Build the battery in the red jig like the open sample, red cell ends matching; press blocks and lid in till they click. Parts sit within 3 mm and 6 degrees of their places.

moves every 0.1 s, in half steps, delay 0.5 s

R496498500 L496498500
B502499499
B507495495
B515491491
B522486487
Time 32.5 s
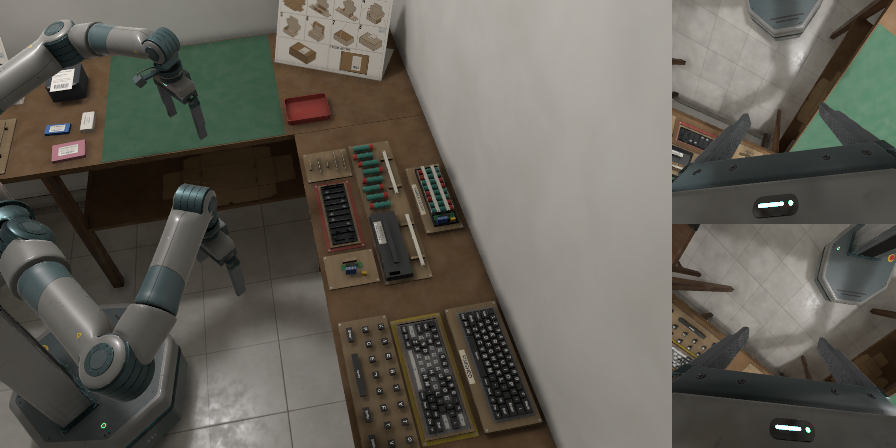C553 R420787436500600500427500568128e392735357 L383783559500600500427500568128e306733590

B529482482
B535477478
B541474475
B545470472
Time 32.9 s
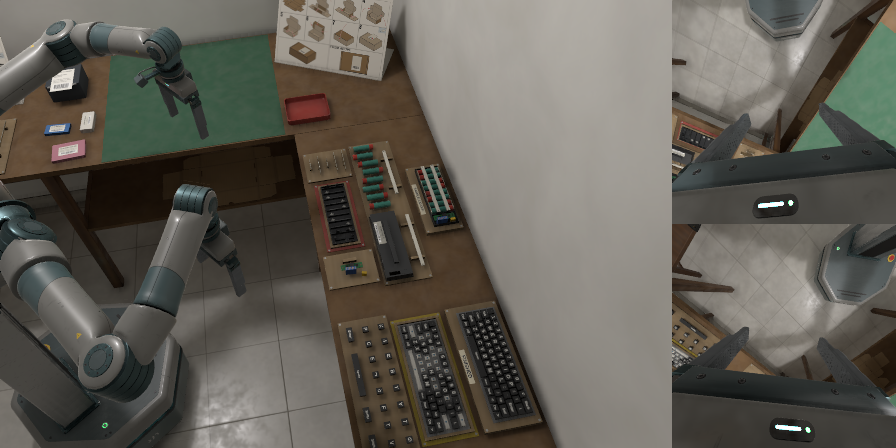C553 R422787435500600500428500569128e393736357 L385782558500600500428500569128e308733590

B549468469
B552465467
B555464465
B557462464
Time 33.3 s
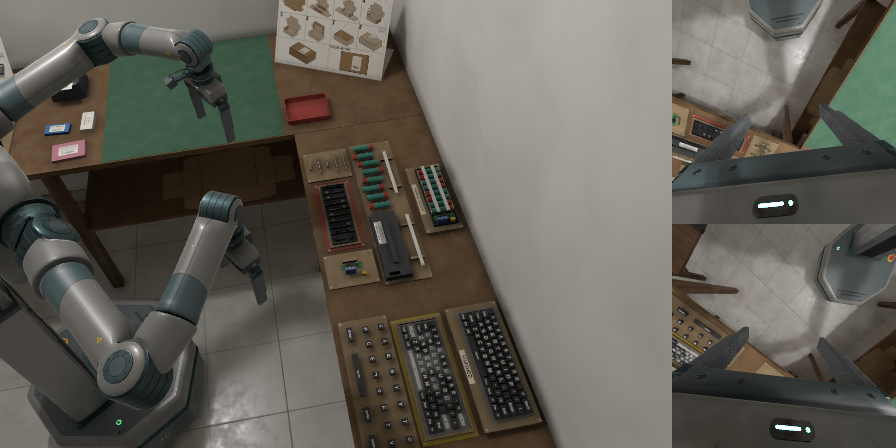C553 R436787429500600500432500573128e402736353 L407783555500600500432500573128e329733591

B558462464
B557462464
B556463464
B554464466
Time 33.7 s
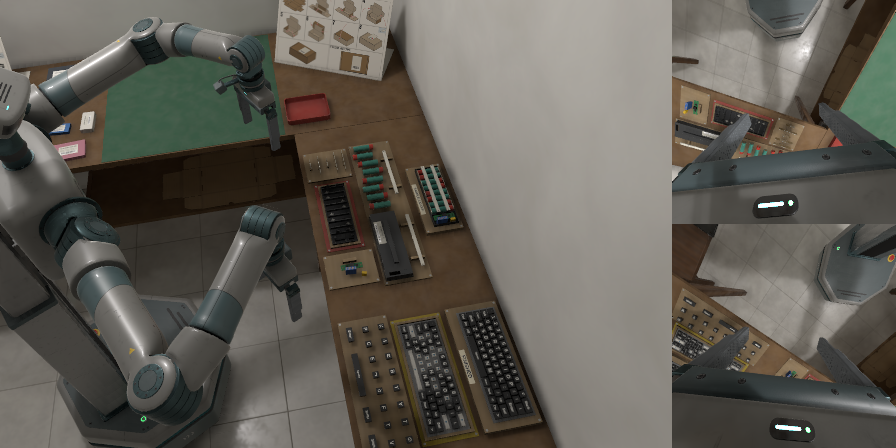C553 R458787418500600500439500579128e416735346 L442783546500600500439500579128e365733590

B551466468
B547469470
B543472473
B538476476
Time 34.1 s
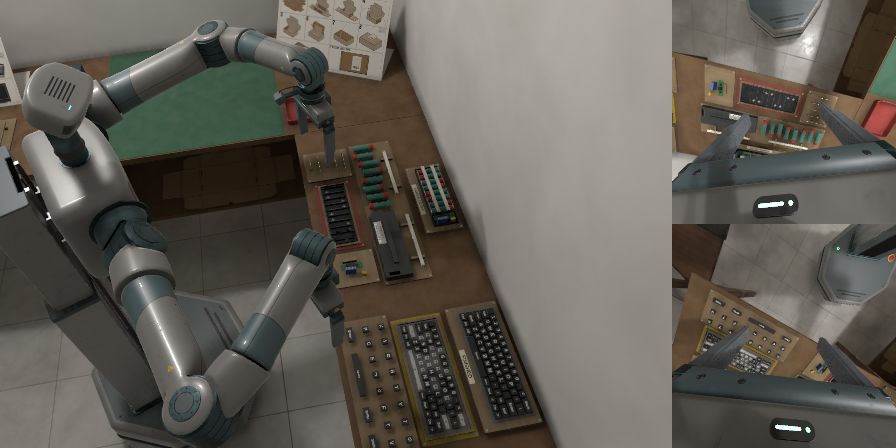C553 R482787403499600500448500586128e432735337 L480783532499600500448500586128e408733584

B532480480
B525484484
B518488488
B512492492
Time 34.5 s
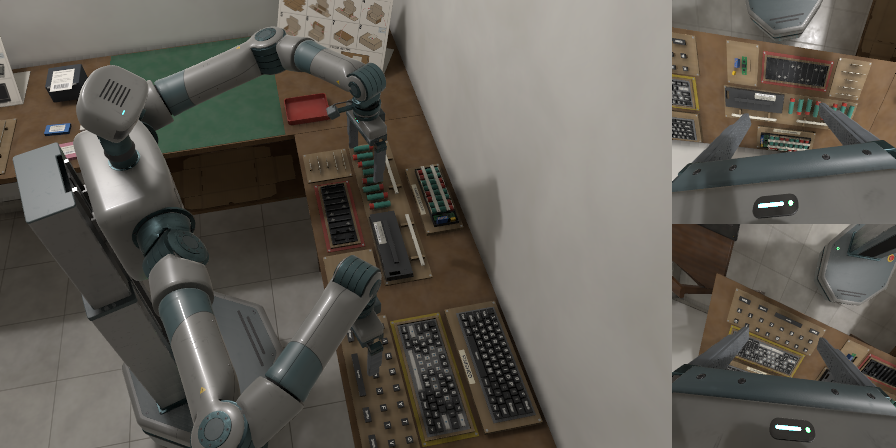C553 R501787388499600500457500590128e445735326 L512783516499600500457499590128e446733575

hold
hold
R496496502
hold
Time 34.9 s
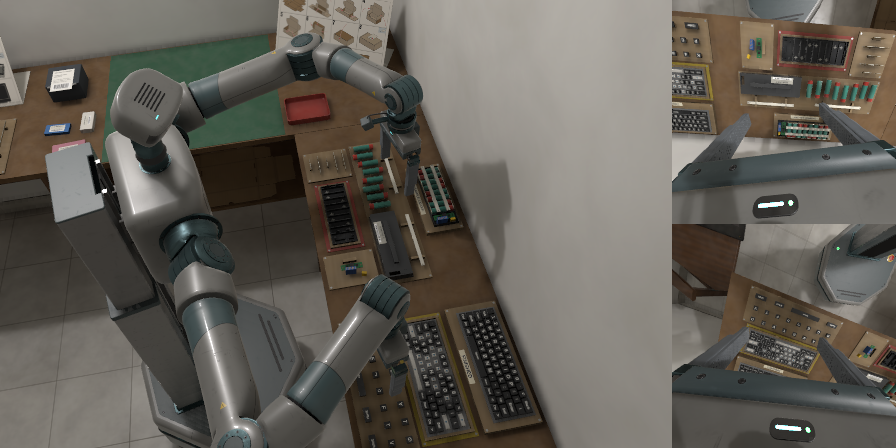C553 R512787378499600500462500593128e453735319 L529783506499600500462499593128e470733567

hold
hold
hold
hold
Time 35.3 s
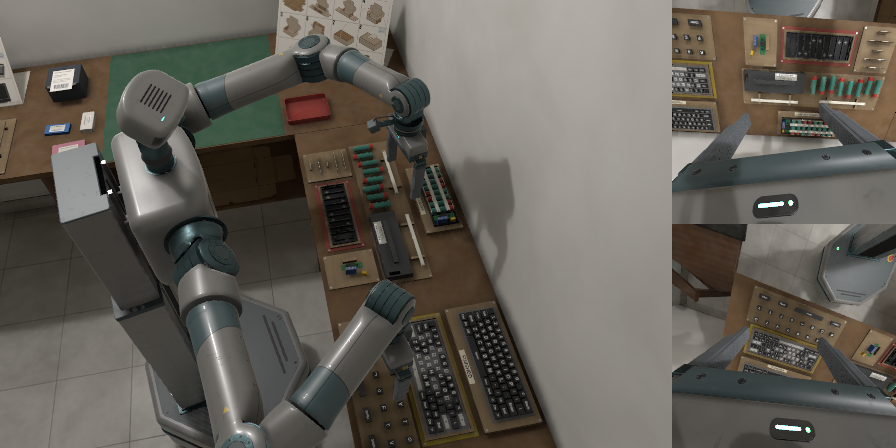C553 R513787376500600500463500593128e454735317 L532783504500600500463500593128e475733565

hold
L490518522500504500500e492494518
L482540542500510500500e483502544
L475566570500516500500e475524570
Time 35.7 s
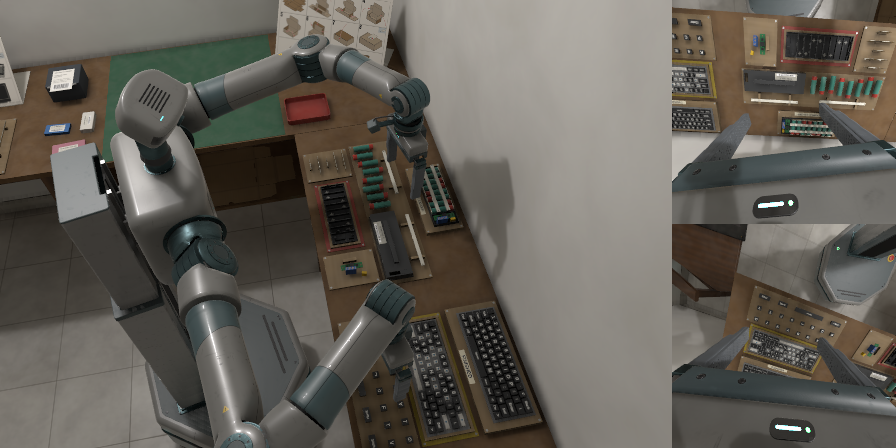C553 R513787376499600500463500593128e454735317 L532783504500600500463500593128e475733565

L467582586498520500500e469542584
L463592596498522500500e463556590
L463592596500524500500e457560591
L467582582500520500500
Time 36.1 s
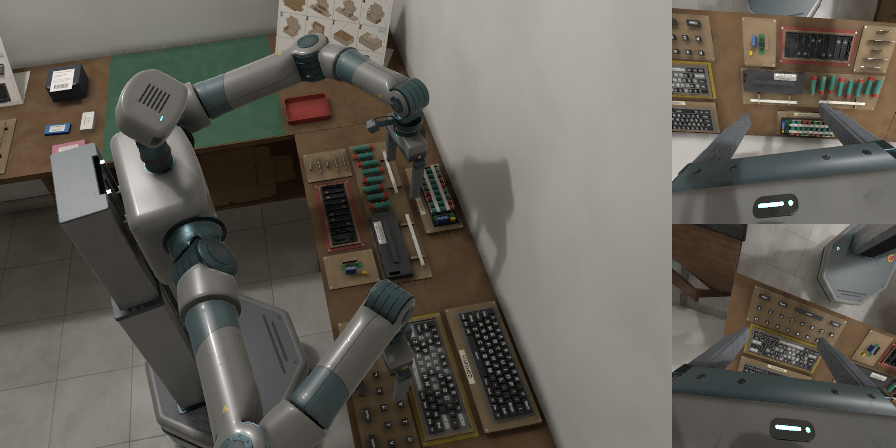C553 R513787376500600500463500593128e454735317 L531784505500600500464500593128e475733566

L473564566500516500500
L482542542500510500500
hold
hold
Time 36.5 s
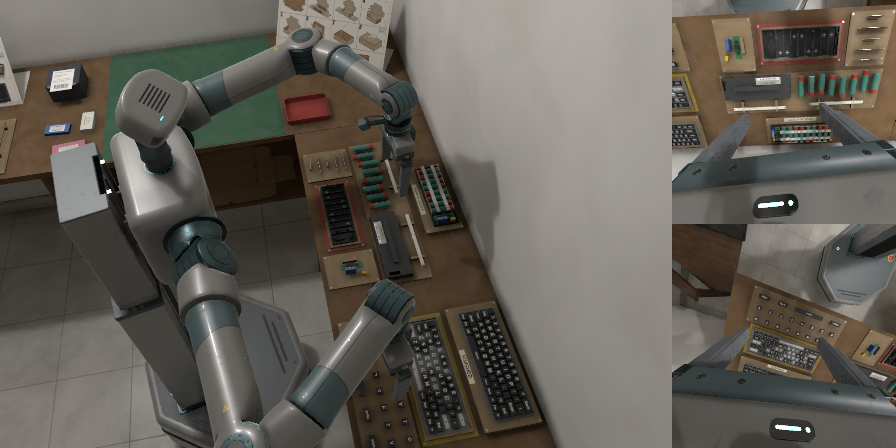C553 R513787377500600500463500593128e454736317 L527797519500600500474500597128e470737579

L496500504
hold
hold
L496510506500476500493
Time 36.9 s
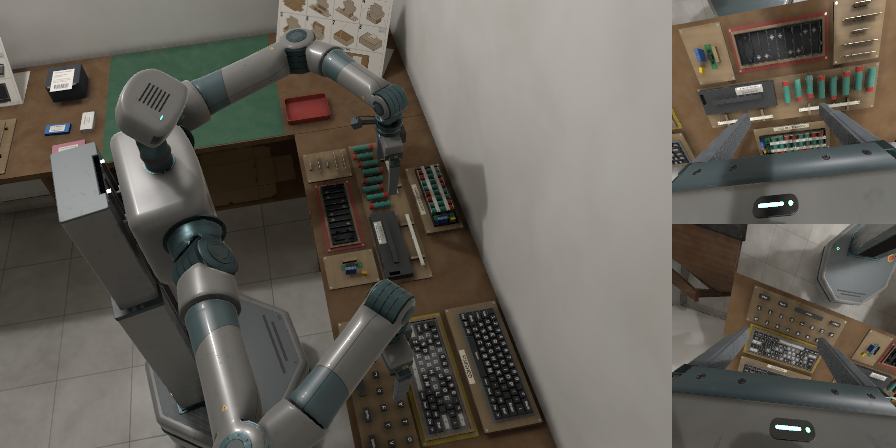C553 R513787376500600500463500593128e454735317 L523808529500600500483500599128e464745589

L492524512500450500482
L490542518500422500500
L486552522500402500489
L484558524500390500500
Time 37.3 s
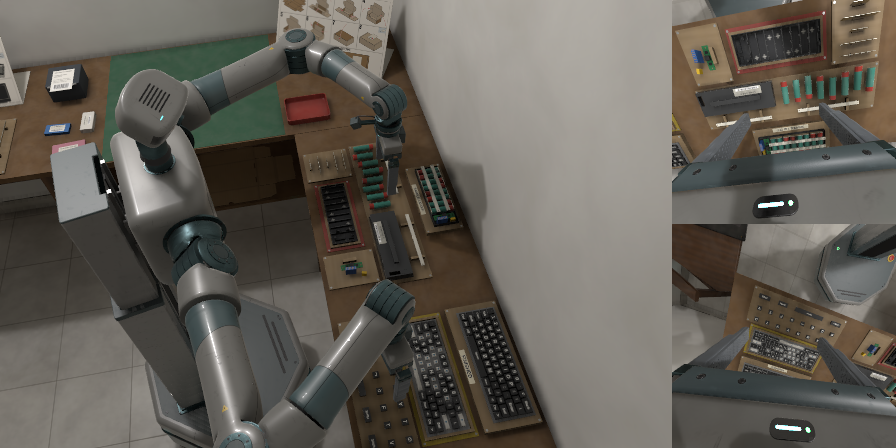C553 R513787376500600500463500593128e454735317 L523808529500600500483500599128e463746590

L484560524500386500489
L484562524500384500500
L484562524500384500490
L484564524500384500500
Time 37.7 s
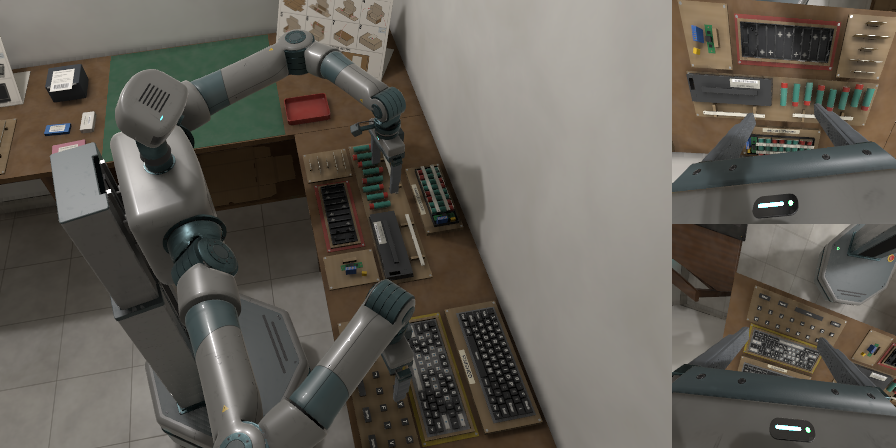C553 R513787376500600500463500593128e454735317 L522813531500600500456500590099e463747592

L486566524500392500500
L488564518500416498500
L490560512500442500500
L494544508500468498500
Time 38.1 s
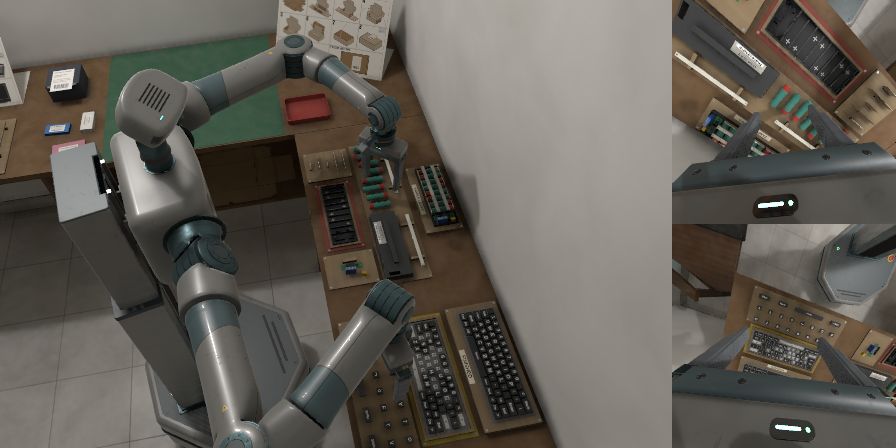C553 R513787376500600500463500593128e454735317 L520823535500600500412500547078e460753595

L496528504500484500497
L498512502500494500497
hold
hold
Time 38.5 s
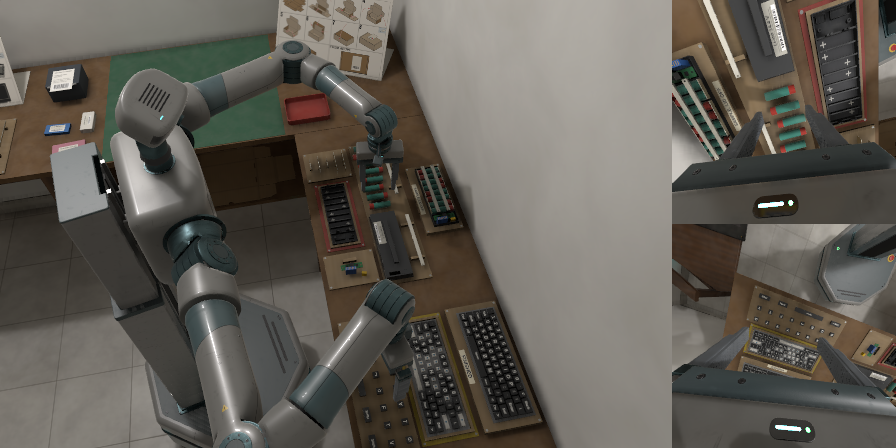C553 R513787376500600500463500593128e454735317 L518833538500600500400500493078e458760597

hold
hold
hold
hold
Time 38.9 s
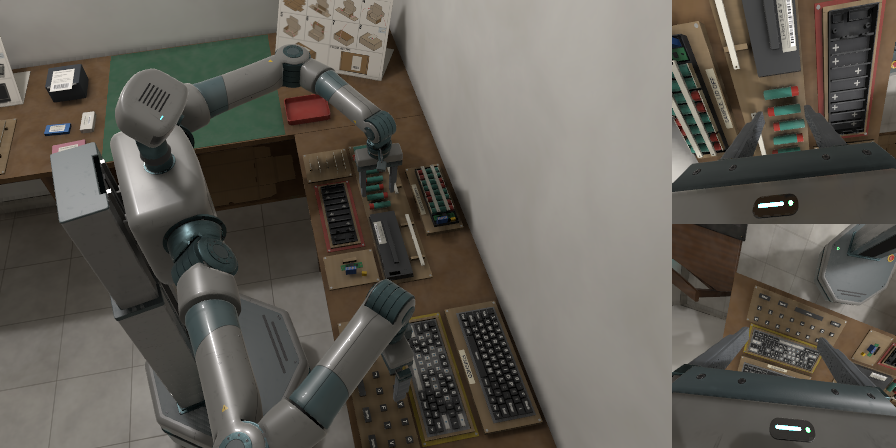C553 R513787376500600500463500593128e454735317 L518838539500600500402500482075e457764598

hold
L496498502
L494496502
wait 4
L498508500500500498500
L500518500
L498522500
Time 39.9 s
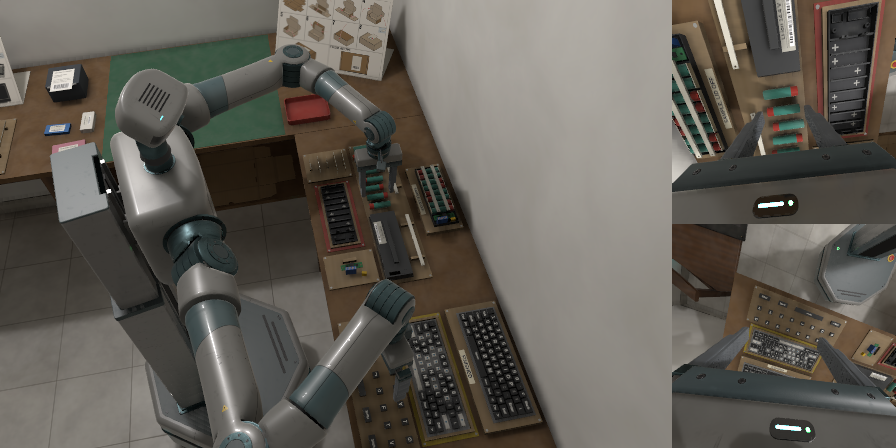C553 R513787376500600500463500593128e454735317 L518838539500600500402500482075e457764598

L498520500
L498512500
L498508500
hold
hold
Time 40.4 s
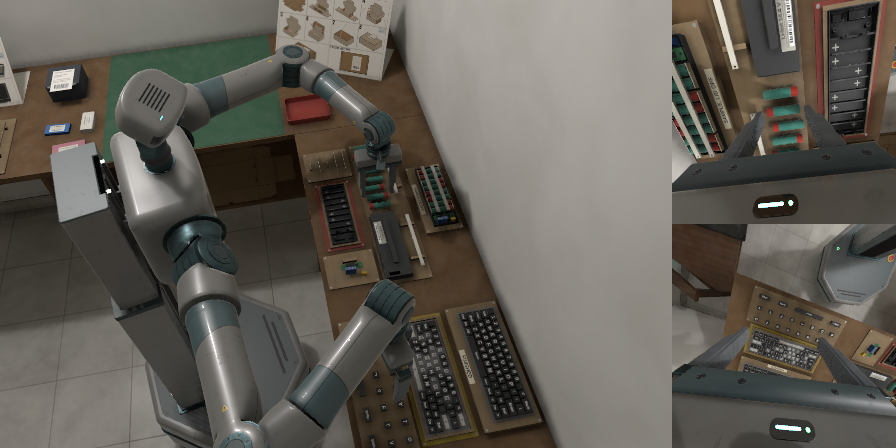C553 R513787376500600500463500593128e454735317 L518839539500600500402500482075e457764598

hold
L498498502500502500477
hold
hold
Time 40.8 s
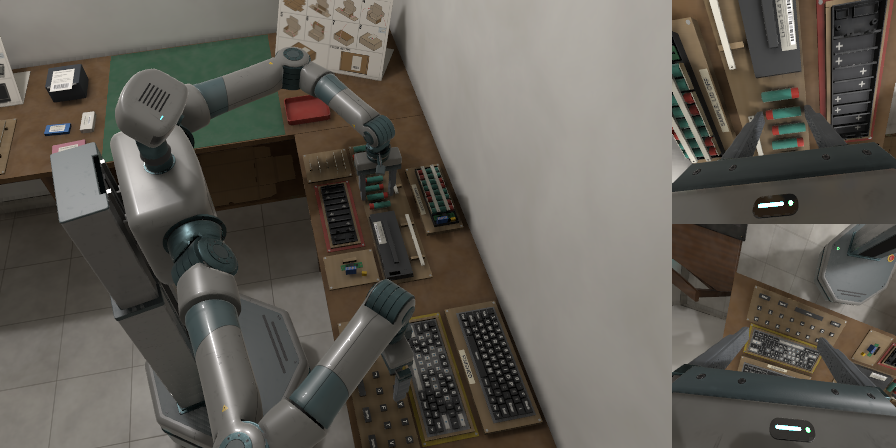C553 R513787376500600500463500593128e454735317 L518842539500600500402500482075e457766598

hold
hold
hold
L498474500
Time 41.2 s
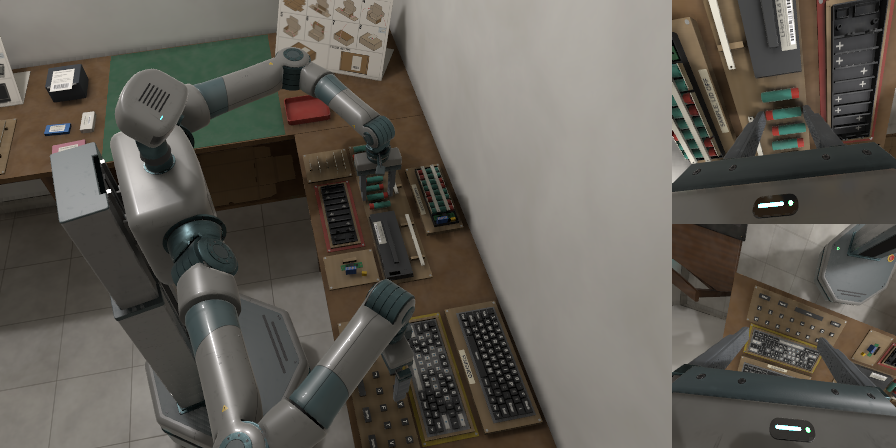C553 R513787376500600500463500593128e454735317 L518842539500600500401500483064e457766598

L492452496
L474444474e506464500
L449452449
L429470427
L419484417
L413494411
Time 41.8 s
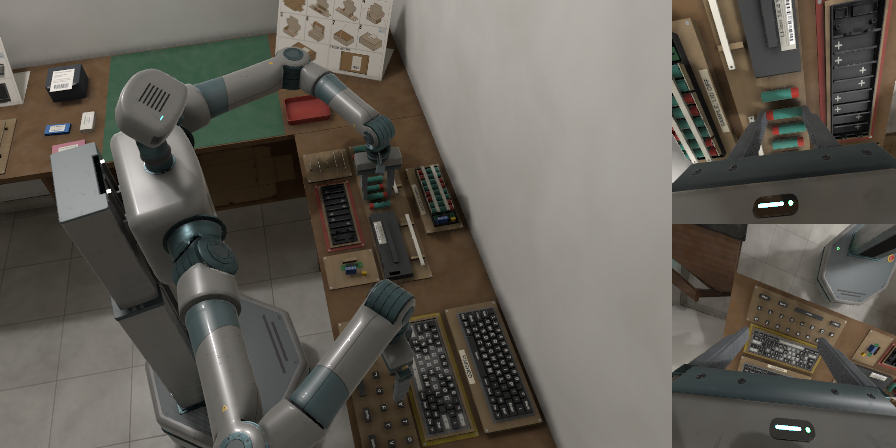C553 R513787376500600500463500593128e454735317 L518841539500600500401500483064e457766598

L413500411
L415502411
L421506419
L437516439
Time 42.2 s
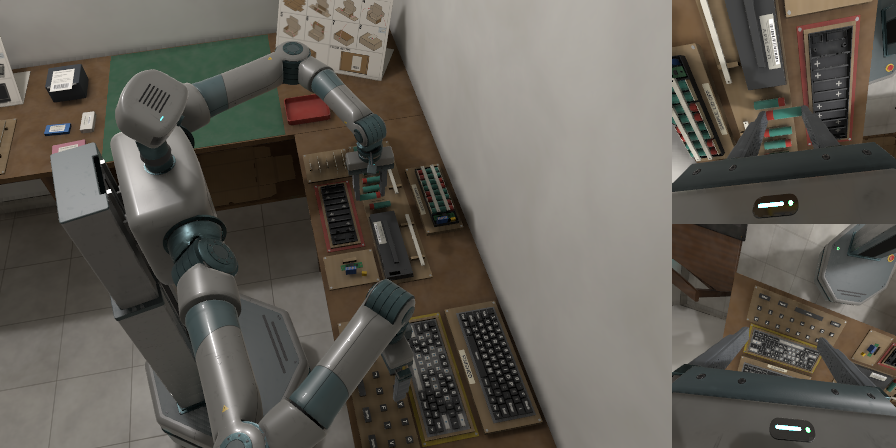C553 R513787376500600500463500593128e454736317 L510834530501600500401501483064e457761598

L460530460
L478538480
L490538492
L494530498
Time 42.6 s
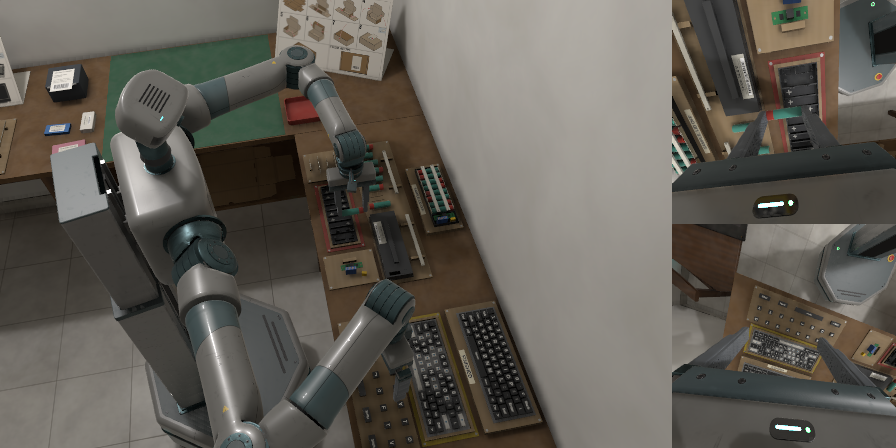C553 R513787376500600500463500593128e454736317 L497834516501600500401501483064e461762594

L498520500
hold
L498504500
hold
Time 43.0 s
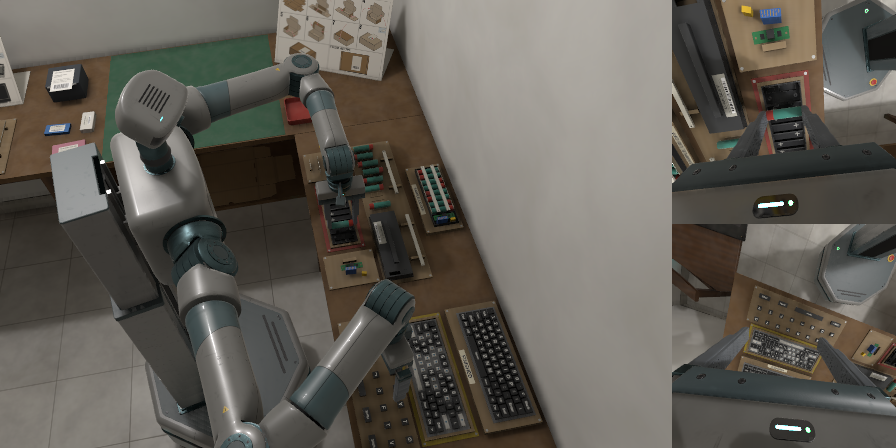C553 R513787376500600500463500593128e454736317 L491839509500600500401500483064e463766589

hold
hold
L498498502500500500512
hold
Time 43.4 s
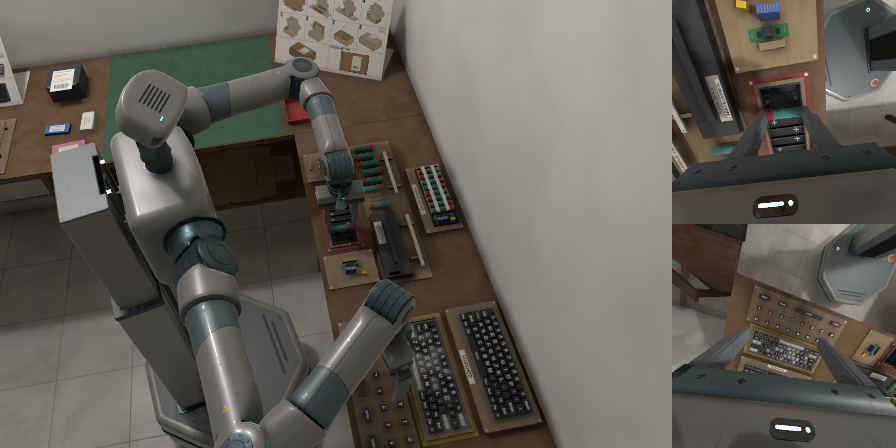C553 R513787376500600500463500593128e454736317 L491842509500600500401500483064e463768589

hold
hold
hold
hold
L498474502
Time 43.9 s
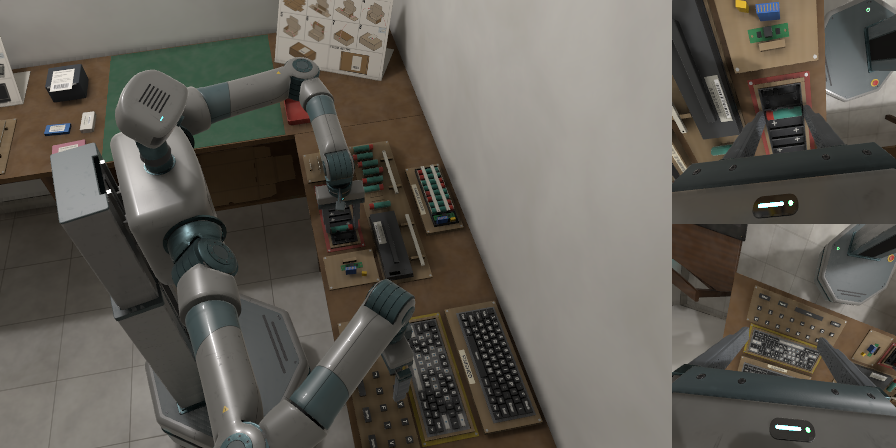C553 R513787376500600500463500593128e454736317 L491842509500600500401500483076e463769589

L504452510
L520448536
L539460568
L555476591500498500500
L565488603
L567496607
L567498609
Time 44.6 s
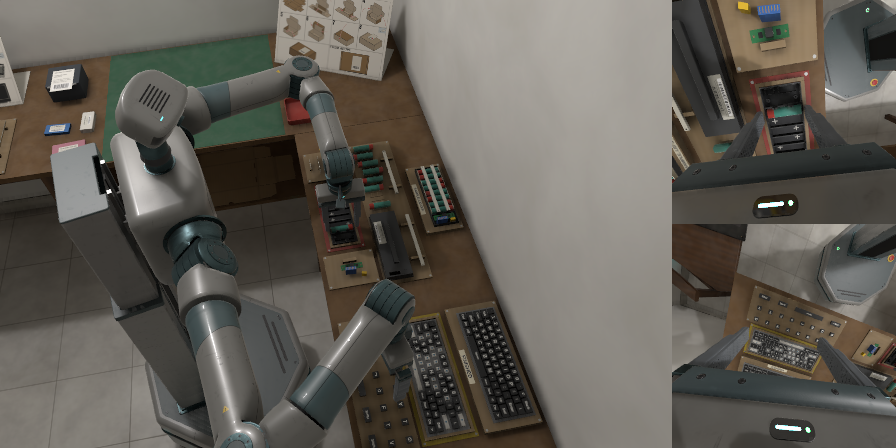C553 R513787376500600500463500593128e454736317 L491839509500600500401500483076e463767590

L567498609
L565500603
L553508585
L539518564e490500510
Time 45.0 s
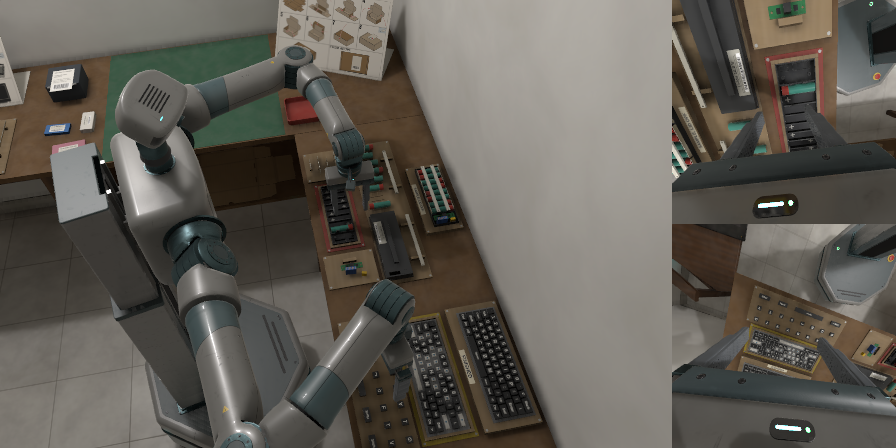C553 R513787376500600500463500593128e454736317 L499835521500600500402500483076e458763596

L520520538
L510516520
hold
hold
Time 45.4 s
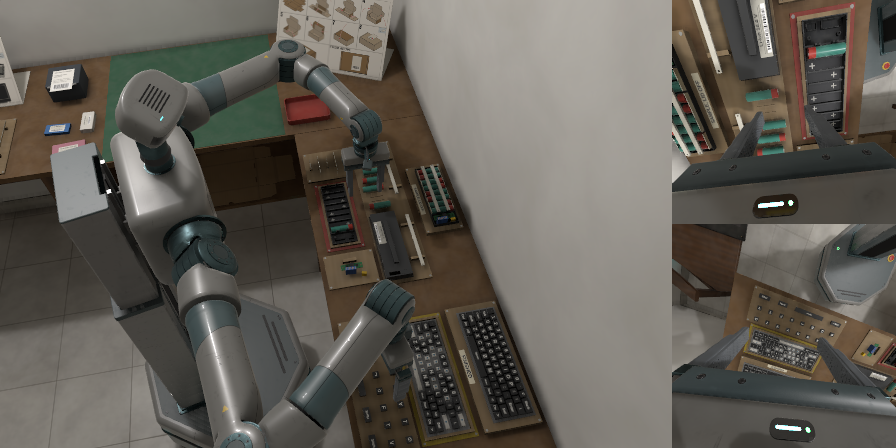C553 R513787376500600500463500593128e454736317 L510835539499600500402499483076e453762602

L498500500
hold
hold
L498508500
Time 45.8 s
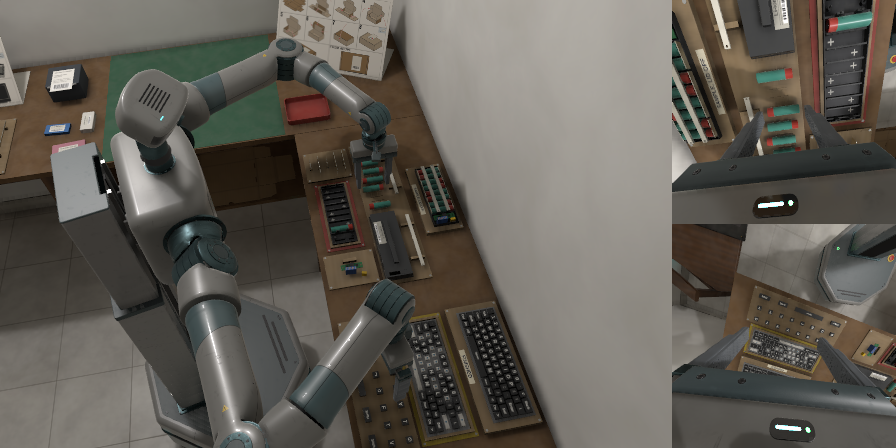C553 R513787376500600500463500593128e454736317 L515838547500600500402500482076e452762604

L498516500
L498520500
L496518502
L496514502
hold
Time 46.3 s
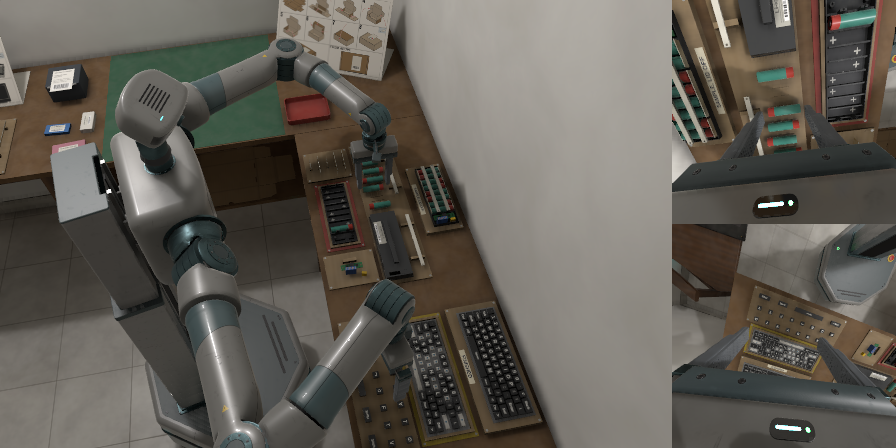C553 R513787376500600500463500593128e454736317 L515838547500600500402500482076e452762603

hold
hold
L498498500500500500476
hold
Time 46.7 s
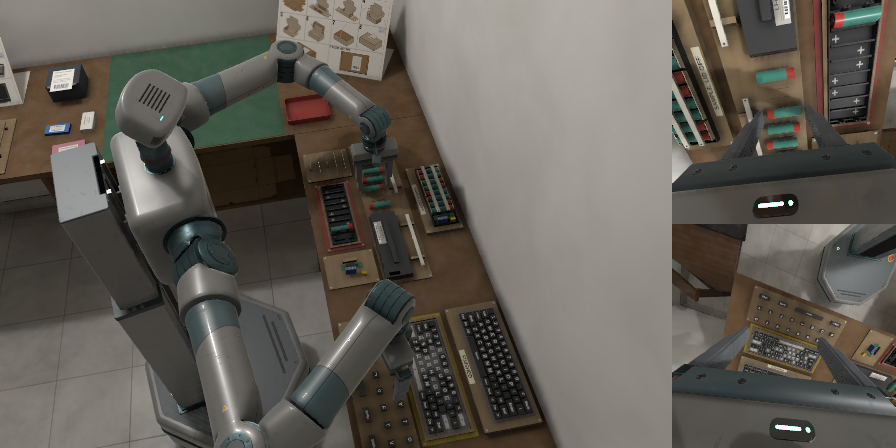C553 R513787376500600500463500593128e454736317 L515841547500600500402500483076e452764603

hold
hold
hold
hold
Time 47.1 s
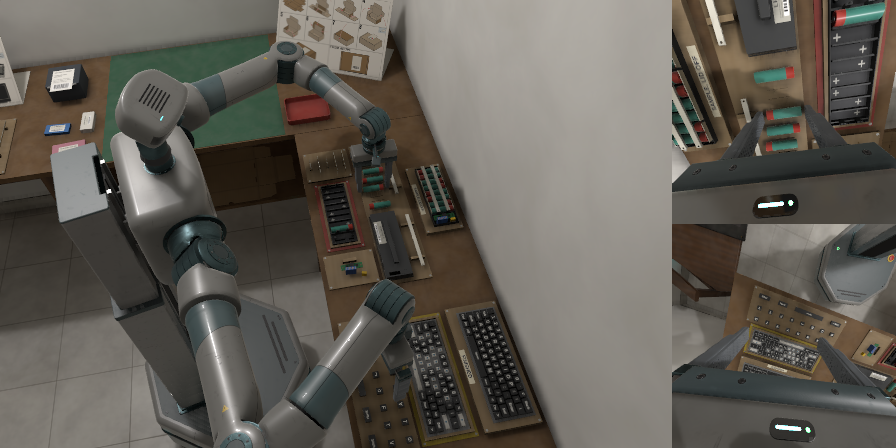C553 R513787376500600500463500593128e454736317 L515842547500600500402500483076e452765603

L498474500
L494452496
L474444472
L451454445
L435470421
L425486409
L421494403
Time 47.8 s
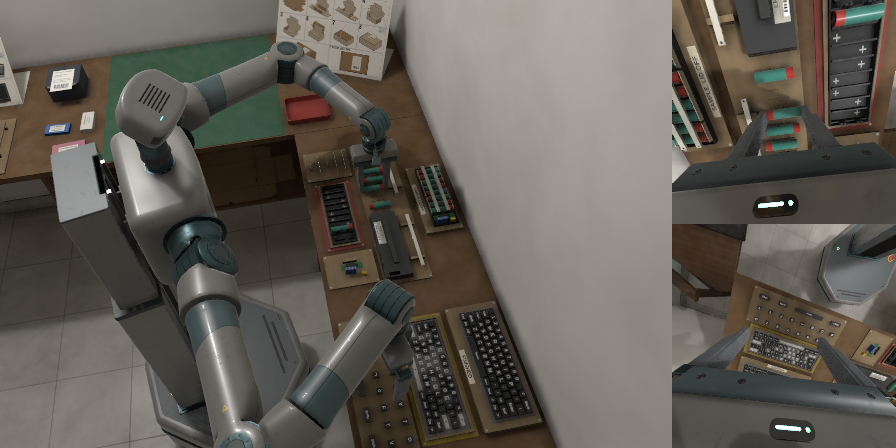C553 R513787376500600500463500593128e454736317 L515842547500600500402500483064e452764603

L419500403
L421502405
L425506411498500500500
L441516431
